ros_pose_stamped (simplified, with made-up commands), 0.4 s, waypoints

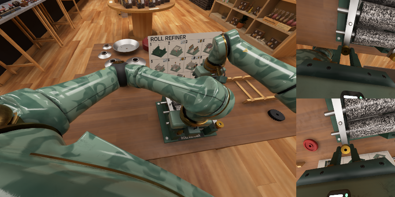R 557 -73 944, -1 0 -100, -57 82 0, 27. L 306 -33 944, 0 0 -100, 47 -88 0, 25. Base. Camera 149 29 1320, 53 23 -82, 40 -92 0
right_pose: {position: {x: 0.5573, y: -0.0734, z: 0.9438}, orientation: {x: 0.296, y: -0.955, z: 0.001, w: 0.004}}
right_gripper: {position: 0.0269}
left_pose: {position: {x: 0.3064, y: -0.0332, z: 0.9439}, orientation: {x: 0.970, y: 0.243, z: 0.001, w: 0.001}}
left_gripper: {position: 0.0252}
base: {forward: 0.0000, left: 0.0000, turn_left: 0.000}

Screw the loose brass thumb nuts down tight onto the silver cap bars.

right_pose: {position: {x: 0.5564, y: -0.0729, z: 0.9432}, orientation: {x: 0.367, y: -0.930, z: 0.001, w: 0.004}}
right_gripper: {position: 0.0419}
left_pose: {position: {x: 0.3079, y: -0.0350, z: 0.9455}, orientation: {x: 0.941, y: 0.339, z: 0.001, w: 0.000}}
left_gripper: {position: 0.0352}
